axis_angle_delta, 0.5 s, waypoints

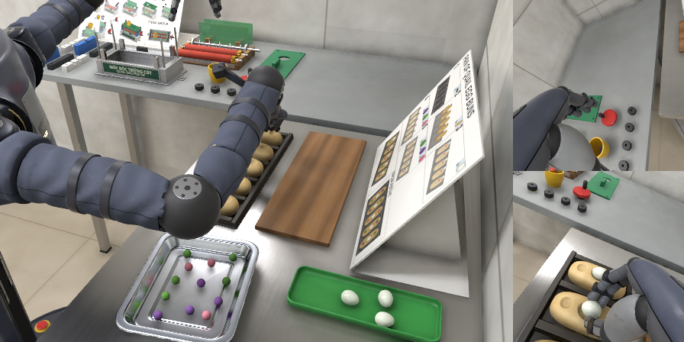R 556 -28 56, -25 19 -95, 64 77 -1, 16, tips 15 30 124, 24 62 125, 7 61 125, -10 41 60, -21 41 54. L 501 280 254, 0 0 -100, -100 0 0, 96, tips 15 12 123, 21 -106 124, 4 -106 125, -13 -107 122, -28 -104 102. Camera 291 -941 605, 24 79 -56, 96 -30 -1

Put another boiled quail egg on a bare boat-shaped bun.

right position: 0.0 0.0 -0.5; rotation: 0.71 0.70 -0.04 1.1; gripper: 0.1; thumb: 0.2 0.7 -0.1; index: -0.1 -0.4 -0.1; middle: 0.0 -0.3 -0.1; ring: 0.0 0.1 -0.1; little: 0.0 -0.1 0.1
left position: 0.0 0.0 0.0
